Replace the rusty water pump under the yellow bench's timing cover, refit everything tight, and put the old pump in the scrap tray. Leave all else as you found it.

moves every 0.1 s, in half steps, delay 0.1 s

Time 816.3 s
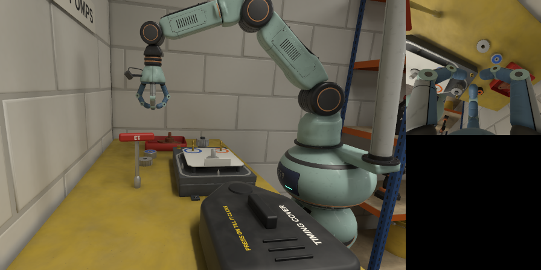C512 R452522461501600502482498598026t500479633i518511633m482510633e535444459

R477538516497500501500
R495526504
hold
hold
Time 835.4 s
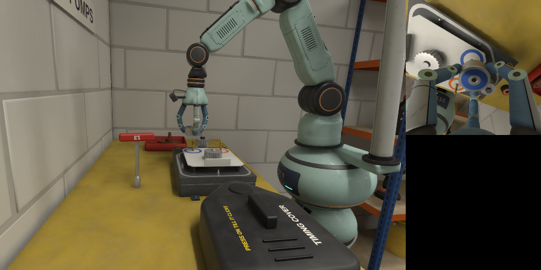C512 R495539448500600501482499598048t500469645i530517646m474516645e563421453

hold
Ri455474467m540476471
hold
hold
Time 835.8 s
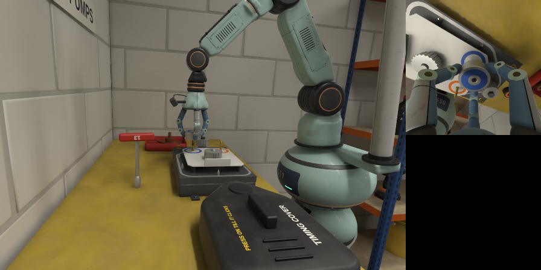C512 R495541448500600500482500598048t500469645i529517646m474516645e561422453

R500504500503500499500
R503508499
R504508498503498499500
R501506498
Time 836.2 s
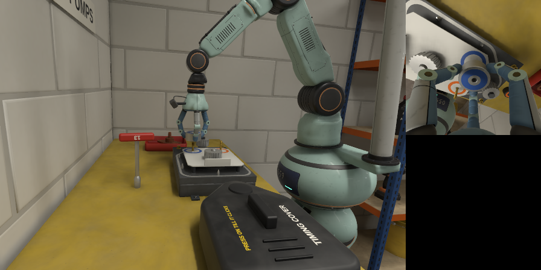C512 R496543448501600502482498598048t500469645i529518646m473515645e560423453

R500506500
R500506500
hold
R500500500
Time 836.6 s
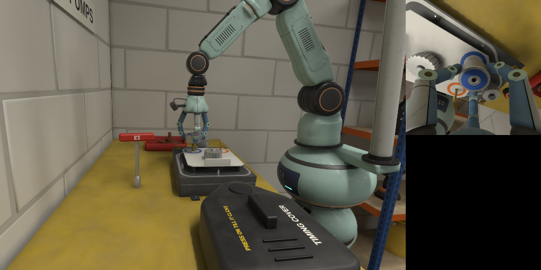C512 R496544448501600503481498598048t500469645i529518646m473515645e559423452

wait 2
R500508500
R500516500
R500520500
R500518500
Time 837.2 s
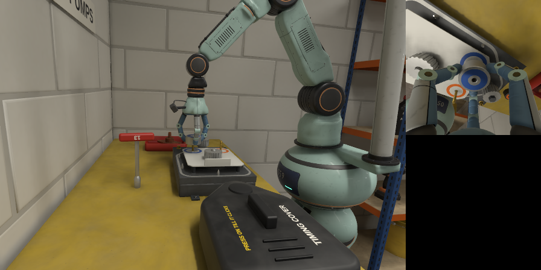C512 R495547448501600502481498598048t500469645i529518646m473515645e557424452

R500518500i456472466
R500520500
R502518501
R500514500
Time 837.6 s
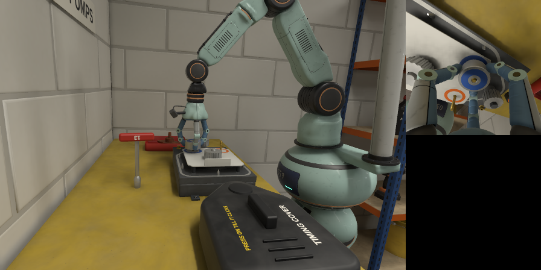C512 R495551448501600503481498598048t500469645i529517646m474516645e555426452

R500508500
hold
hold
R500500500t500527488i465478478m533482481
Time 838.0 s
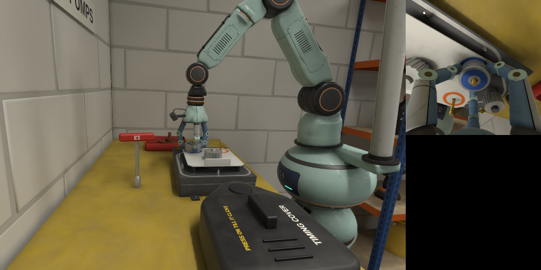C512 R495552448501600502481498598048t500468645i529517646m474516645e554426452

R500498500t500510497i486491496m512493496
Rt500499500i501500500m499500500
Rt500497500i502501500m497501500
Rt500495500i504502500m496502500
Rt500491500i507504500m491505500
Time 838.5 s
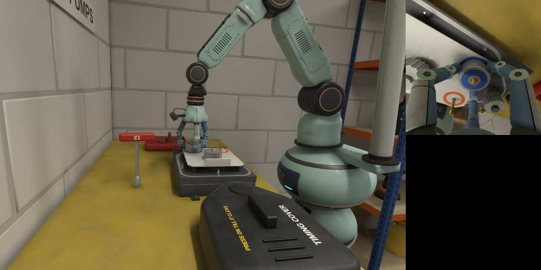C512 R495552448501600502481498598055t500465646i532519647m470517646e555426452

hold
Rt500495501i504502500m494503500
hold
hold
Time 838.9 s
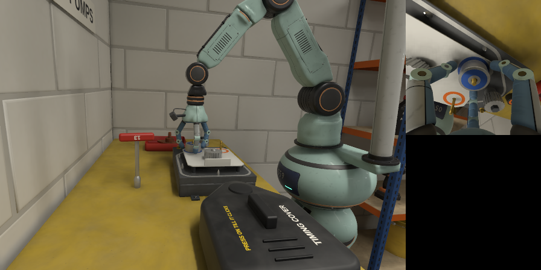C512 R495552448501600502481498598070t500457646i537522647m463521646e555426452

R500478500
R501452503t500510498i488493497m512493498
R503428517t500503500i497498500m503499501
R506418538t500515497i482490496m517490496
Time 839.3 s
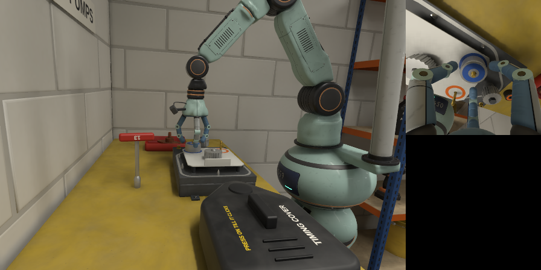C512 R496543449501600502481498598057t500463646i531518645m469518645e560423453

R508440573t500497501i503502501m497502501
R512474603
R513494618
R514500621500502500500
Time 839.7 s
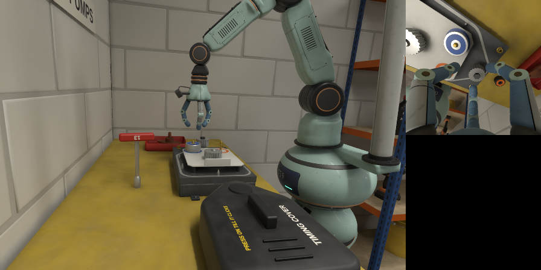C512 R498534470501600502481498598060t500461647i533519646m467519646e567419460

R515502619
R515502619500500500500
R514500621
R513506618
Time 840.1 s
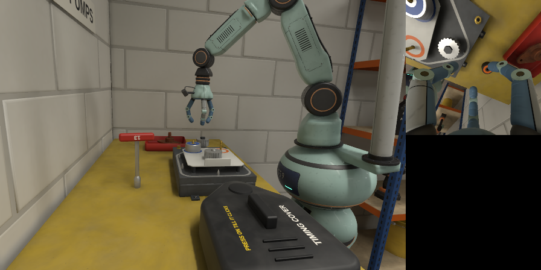C512 R501534496500600500482500598063t500460647i534520646m466520646e566420468

R511540600
R508574573
R504598539
R501604513500500500500
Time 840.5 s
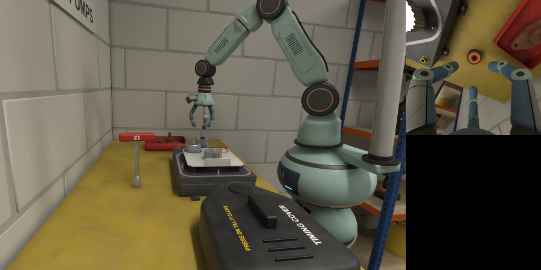C512 R503548512501600500482500598063t500460647i534520646m466520646e557427478

R498586499
R499560497
R501530498
hold
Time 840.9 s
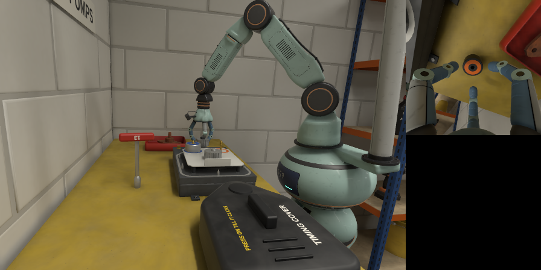C512 R503562512501600500482500598063t500460647i534520646m466520646e550433482

hold
hold
R500514500
R501530498
R501536498
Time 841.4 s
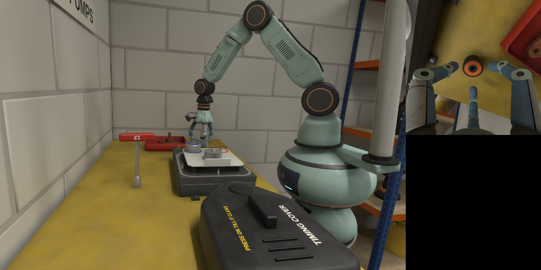C512 R504564512501600500482500598063t500460647i534520646m466520646e549435483

R500534500
R500532500
R500528500
R500516500
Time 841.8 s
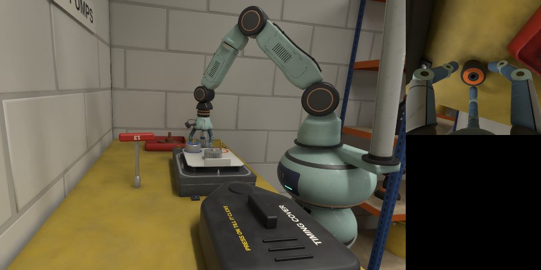C512 R504572512501600500482500598063t500460647i534520646m466520646e545439485

hold
hold
Rt500506500i495497500m505497500
Rt500512500i490494500m510494500
Rt500512500m510494500
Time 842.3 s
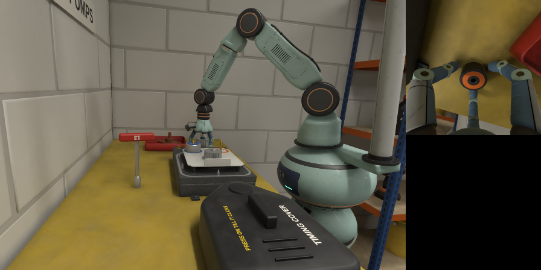C512 R504573512500600500482500598058t500463647i532519646m468519646e545439485

Rt500505500i496498500m504498500
Rt500509496i488493495m513493495
Rt500523489i471483484m530483483
Rt500535480i459476469m542475468
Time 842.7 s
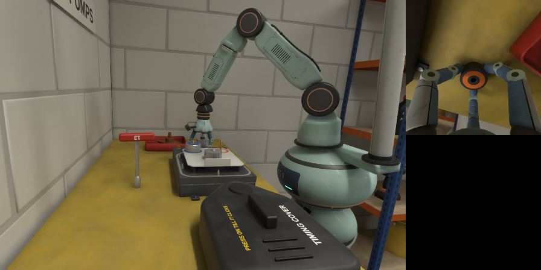C512 R504573512500600500482500598045t500470646i527515646m473516647e545439485

Rt500534480i459477469
Rt500533481i459478470
Rt500532482
hold
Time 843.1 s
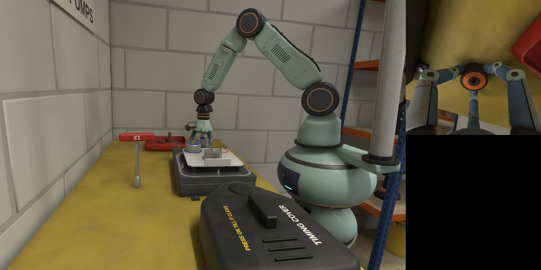C512 R504573512500600500482500598042t500473645i526514645m474516646e545439485

Ri458479470
hold
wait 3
R500496500
R500478500
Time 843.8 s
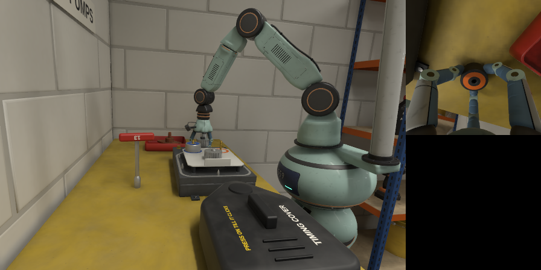C512 R504573512500600500482500598042t500473645i526514645m474516646e545439485

R502454501
R500422500
R501396498t500531483i458480470m541475469
R501384498
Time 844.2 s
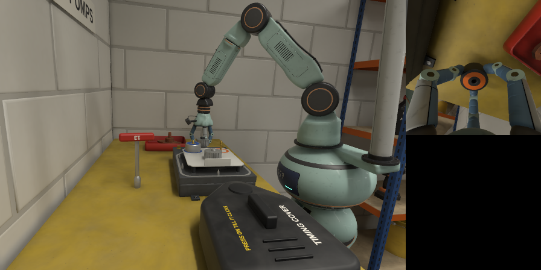C512 R504560512500600500482500598042t500473645i526514645m474516646e553430481

R502382494
R509400465
R518424432
R527456404
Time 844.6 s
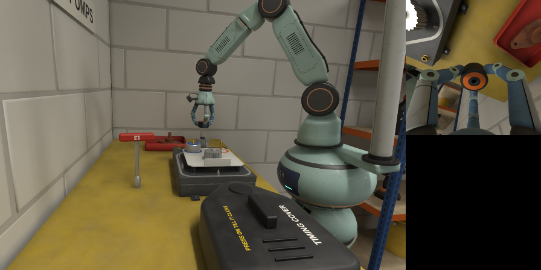C512 R505537507500600500482500598042t500473645i526515645m474516646e567420471

R531486391
R532498383
R532502383
R532502383
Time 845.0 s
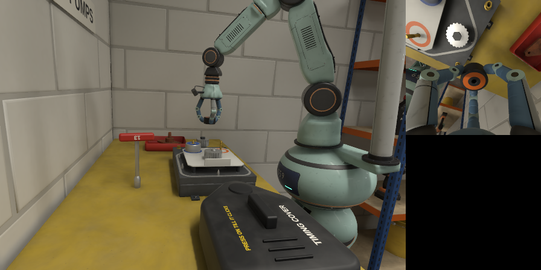C512 R512533483500600501482499598042t500473645i526515645m474516646e577415461

R530502385
R531508388
R529516401
R519532438i458480470m541475468
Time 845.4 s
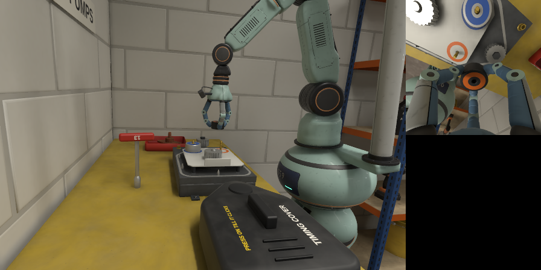C512 R519535458500600502482499598042t500473645i526515645m474516646e583413456

R506542473
R500528493
hold
hold
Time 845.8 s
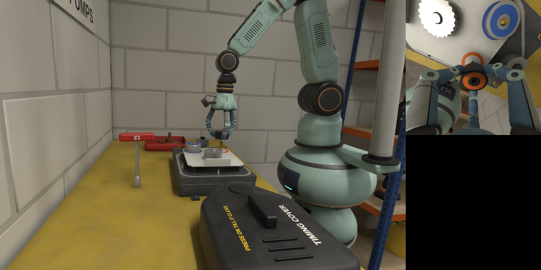C512 R520541453501600501482499598042t500473645i525515645m474515646e579414455

hold
R499504497503500499500
R499508494507500497500
R499508494
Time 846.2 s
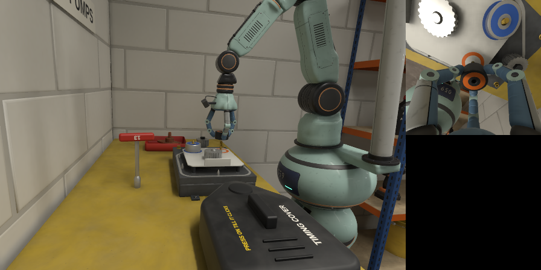C512 R521542452501600502482498598042t500473645i525515645m474515646e578415455

R499508497503500499500
R500508500
R500508500
R500504500
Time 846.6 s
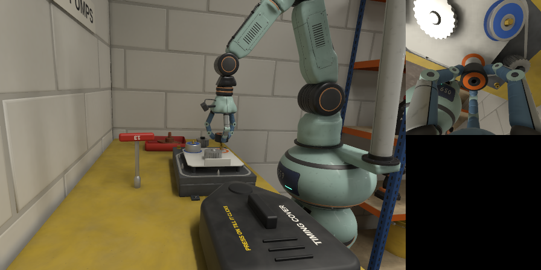C512 R520544452502600504482496598042t500473645i525515645m474515646e576415454

hold
hold
R500508500
R500516500
